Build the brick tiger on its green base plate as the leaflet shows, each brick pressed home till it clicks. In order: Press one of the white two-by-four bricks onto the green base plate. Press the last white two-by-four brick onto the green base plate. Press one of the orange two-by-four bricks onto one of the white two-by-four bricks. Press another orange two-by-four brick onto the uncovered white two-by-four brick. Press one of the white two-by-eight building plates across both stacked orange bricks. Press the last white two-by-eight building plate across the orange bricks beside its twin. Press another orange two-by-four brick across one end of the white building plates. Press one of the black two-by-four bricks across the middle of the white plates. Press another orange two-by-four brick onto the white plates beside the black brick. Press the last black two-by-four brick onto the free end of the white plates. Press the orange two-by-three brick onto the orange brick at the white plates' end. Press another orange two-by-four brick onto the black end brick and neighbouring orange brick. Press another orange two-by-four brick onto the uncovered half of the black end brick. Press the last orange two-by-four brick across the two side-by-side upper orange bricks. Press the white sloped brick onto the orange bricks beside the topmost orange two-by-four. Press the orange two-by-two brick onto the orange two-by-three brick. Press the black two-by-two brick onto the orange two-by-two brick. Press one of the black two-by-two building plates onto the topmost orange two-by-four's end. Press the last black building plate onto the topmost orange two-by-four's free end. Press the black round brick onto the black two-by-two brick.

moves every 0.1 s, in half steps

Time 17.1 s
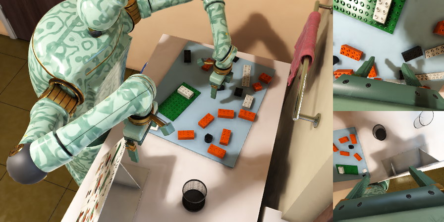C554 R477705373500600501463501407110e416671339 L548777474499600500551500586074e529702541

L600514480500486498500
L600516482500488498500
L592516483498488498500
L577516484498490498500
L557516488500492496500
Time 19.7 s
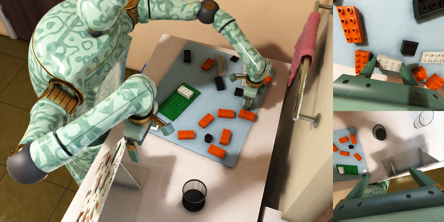C554 R477705373500600501463501407110e416671339 L577790469500600500539500592062e532713521

L492462499500504500490
L478450498500512500500
L460454499500526500500
L448466498500534500500
L444476498500536502500
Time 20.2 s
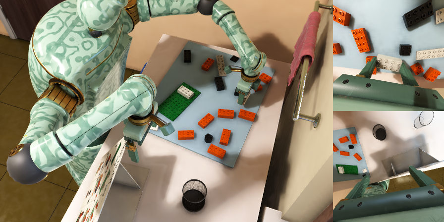C554 R477705373500600501463501407110e416671339 L570780468501600500554500584062e532707528

L442484498500538502500
L442490498500538500500
L444492498500536500500
L444494496502536502500
L444494496502538502500
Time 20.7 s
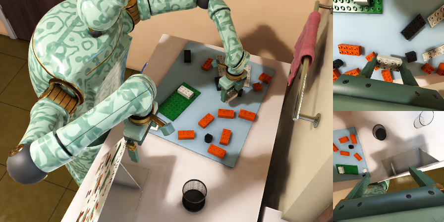C554 R477705373500600501463501407110e417671339 L555777468501600500580499560062e531705534

L442496498500538500500
L442498498500536500500
L444500498500536502500
L444500496500536502500
L444500496500536500500
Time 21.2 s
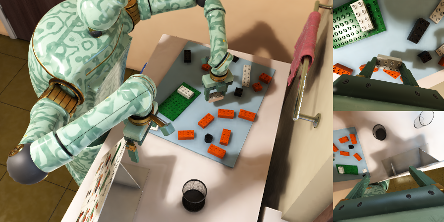C554 R477705373500600501463501407110e417671339 L540777466501600500596499529062e530705536

L442500498500538500500e500496500
L442500498500538502500
L444502496500536502500
L444504496500536500500
L444504498500536500500
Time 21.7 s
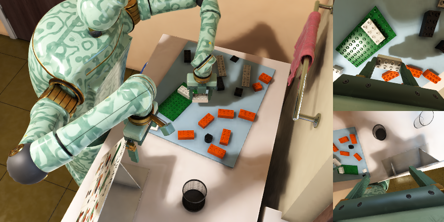C554 R477705373500600501463501407110e417671339 L525777465501600500600499494062e531706535

L442502498500536500500
L444504496500538500500
L444506496500538500500
L444506498500536500500
L444508498500536502500
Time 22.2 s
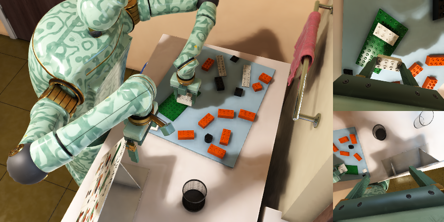C554 R477705373500600501463501407110e417671339 L509779464502600500592499461062e531708531

L446510498500536502500
L450512496500532500500
L460516497500526500500
L472520500498518500500
L484516501498510500500
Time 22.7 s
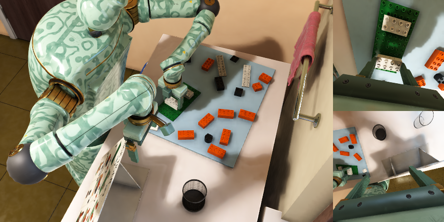C554 R477705373500600501463501407110e417671339 L498783463501600500578499437062e532712525

hold
L498500500
hold
hold
L496508500502500500500
L494516498
